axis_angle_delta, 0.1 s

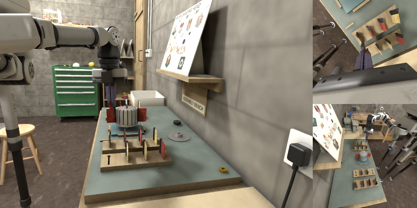R 586 -94 214, 4 -6 -100, 97 -23 5, 2. Base. Camera 632 -762 377, 17 96 -24, 99 -16 3

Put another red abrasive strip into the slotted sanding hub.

position: 0.4 6.8 0.5; rotation: -0.16 -0.11 -0.98 11.7; gripper: 0.0
base: 0.0 0.0 0.0
